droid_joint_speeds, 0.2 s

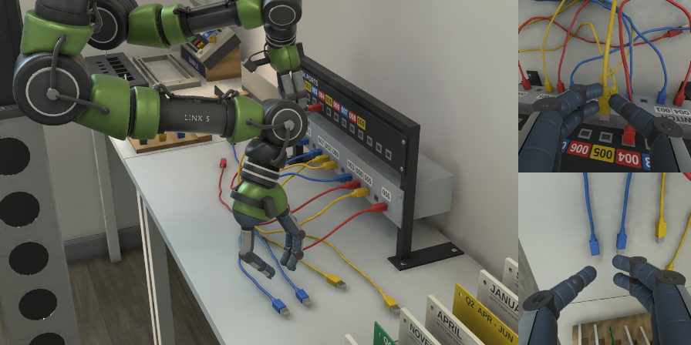R joints 6 -25 104 -15 -106 -10, 258 -286 886, 20 -16 -97, 97 14 18, 18, tips 0 -18 146, 12 17 147, -12 17 147. L joints -32 0 103 -31 -108 -69, 436 46 1009, 11 -19 -97, 11 98 -18, 7, tips 0 13 144, 12 -10 146, -12 -12 147. Torso joints 834. Base. Camera -114 -1194 1527, 32 84 -43, 93 -37 -3

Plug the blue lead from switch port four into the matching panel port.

[0.00, 0.00, 0.00, 0.00, 0.00, 0.00, 0.86, 0.000, 0.000, 0.000, 0.000, 0.000, 0.000, 0.000, 0.000, 0.000, 0.13, 0.36, -0.46, 0.00, -0.13, -0.07, 1.00, 0.000, 0.000, 0.000, 0.000, 0.000, 0.000, 0.000, 0.000, 0.000, 0.000, 0.000, 0.000, 0.00]
